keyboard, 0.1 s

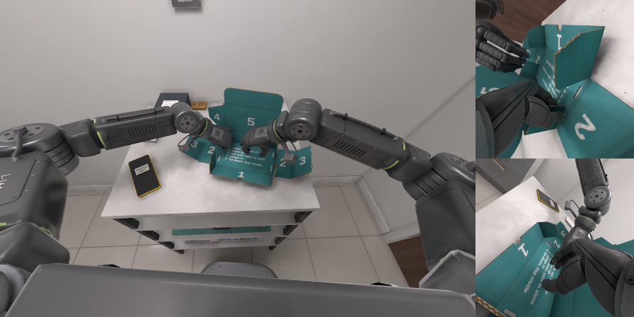R 53 429 335, 4 98 18, -96 -1 27, 29, tips 13 18 105, 17 60 106, 4 60 105, -10 59 102, -23 62 92. L -52 490 416, 4 90 44, -97 -8 23, 0, tips 15 -34 104, 17 -44 104, 4 -43 105, -10 -41 101, -23 -40 91. Base. Camera 1357, 0 81 59, 100 0 0

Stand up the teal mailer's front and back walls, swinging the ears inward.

R> d19 r2 s10 i2 x1
